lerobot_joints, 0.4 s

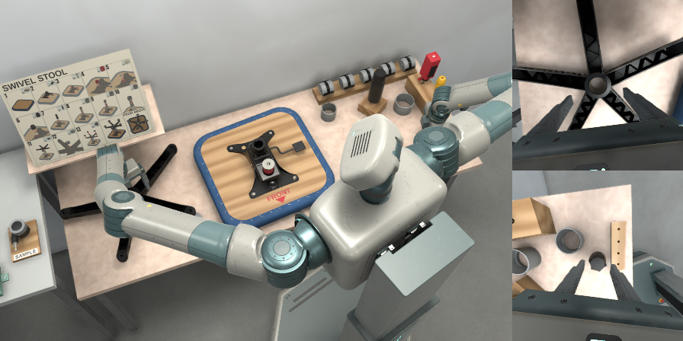R joints 70 96 -117 123 -118 51 -22, 272 -546 79, 0 0 -100, -85 52 0, 62. L joints 84 38 -120 59 104 -59 19, 712 418 91, 0 0 -100, 1 -100 0, 122. Torso joints 758. Base. Camera -286 512 1784, 42 -26 -87, -58 -82 -4
{"right_j1.pos": 70.0, "right_j2.pos": 96.0, "right_j3.pos": -117.1, "right_j4.pos": 122.6, "right_j5.pos": -118.5, "right_j6.pos": 50.5, "right_j7.pos": -22.0, "right_grip.pos": 48, "left_j1.pos": 83.8, "left_j2.pos": 37.8, "left_j3.pos": -119.8, "left_j4.pos": 58.8, "left_j5.pos": 104.3, "left_j6.pos": -58.9, "left_j7.pos": 18.7, "left_grip.pos": 95, "t1.pos": 757.6, "forward.pos": 0.0, "left.pos": 0.0, "turn_left.pos": 0.0}

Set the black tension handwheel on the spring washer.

{"right_j1.pos": 68.6, "right_j2.pos": 93.9, "right_j3.pos": -118.5, "right_j4.pos": 120.8, "right_j5.pos": -120.3, "right_j6.pos": 48.0, "right_j7.pos": -20.0, "right_grip.pos": 48, "left_j1.pos": 83.8, "left_j2.pos": 37.8, "left_j3.pos": -119.8, "left_j4.pos": 58.7, "left_j5.pos": 104.4, "left_j6.pos": -58.9, "left_j7.pos": 18.7, "left_grip.pos": 95, "t1.pos": 757.6, "forward.pos": 0.1, "left.pos": -0.1, "turn_left.pos": 0.0}
